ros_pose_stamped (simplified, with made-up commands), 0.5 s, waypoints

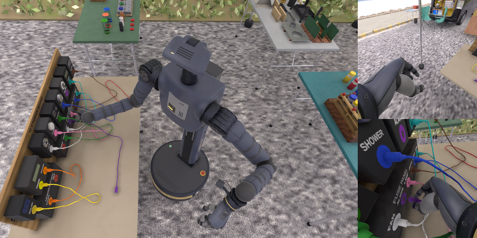R 440 -582 853, 54 -40 -74, -75 -63 -20, 4, tips 15 32 125, 16 58 125, 7 45 64, -10 42 57, -22 42 52. L 402 394 1115, 18 -49 -85, -94 -35 0, 14, tips 15 -26 125, 15 -67 125, 7 -43 74, -10 -40 66, -21 -39 60. Base. Camera 625 393 2057, -46 -34 -82, -66 75 6
right_pose: {position: {x: 0.4400, y: -0.5822, z: 0.8533}, orientation: {x: 0.832, y: -0.423, z: 0.354, w: 0.063}}
right_gripper: {position: 0.0039}
right_thumb: {thumb_x: 0.0148, thumb_y: 0.0323, thumb_z: 0.1245}
right_index: {index_x: 0.0158, index_y: 0.0576, index_z: 0.1255}
right_middle: {middle_x: 0.0067, middle_y: 0.0447, middle_z: 0.0638}
right_ring: {ring_x: -0.0100, ring_y: 0.0425, ring_z: 0.0569}
right_little: {little_x: -0.0217, little_y: 0.0418, little_z: 0.0515}
left_pose: {position: {x: 0.4022, y: 0.3938, z: 1.1146}, orientation: {x: 0.790, y: -0.549, z: 0.225, w: 0.157}}
left_gripper: {position: 0.0136}
left_thumb: {thumb_x: 0.0150, thumb_y: -0.0265, thumb_z: 0.1247}
left_index: {index_x: 0.0152, index_y: -0.0671, index_z: 0.1254}
left_middle: {middle_x: 0.0065, middle_y: -0.0430, middle_z: 0.0745}
left_ring: {ring_x: -0.0096, ring_y: -0.0400, ring_z: 0.0659}
left_little: {little_x: -0.0212, little_y: -0.0392, little_z: 0.0595}
base: {forward: 0.0000, left: 0.0000, turn_left: 0.000}

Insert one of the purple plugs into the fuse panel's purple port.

right_pose: {position: {x: 0.4497, y: -0.5918, z: 0.8538}, orientation: {x: 0.836, y: -0.419, z: 0.350, w: 0.055}}
right_gripper: {position: 0.0000}
right_thumb: {thumb_x: 0.0158, thumb_y: 0.0412, thumb_z: 0.1225}
right_index: {index_x: 0.0178, index_y: 0.0486, index_z: 0.1225}
right_middle: {middle_x: 0.0067, middle_y: 0.0447, middle_z: 0.0640}
right_ring: {ring_x: -0.0101, ring_y: 0.0424, ring_z: 0.0568}
right_little: {little_x: -0.0213, little_y: 0.0419, little_z: 0.0516}
left_pose: {position: {x: 0.4021, y: 0.3939, z: 1.1145}, orientation: {x: 0.790, y: -0.549, z: 0.225, w: 0.157}}
left_gripper: {position: 0.0134}
left_thumb: {thumb_x: 0.0151, thumb_y: -0.0264, thumb_z: 0.1246}
left_index: {index_x: 0.0154, index_y: -0.0670, index_z: 0.1254}
left_middle: {middle_x: 0.0065, middle_y: -0.0432, middle_z: 0.0747}
left_ring: {ring_x: -0.0096, ring_y: -0.0399, ring_z: 0.0659}
left_little: {little_x: -0.0206, little_y: -0.0389, little_z: 0.0587}
base: {forward: 0.0001, left: 0.0000, turn_left: 0.000}
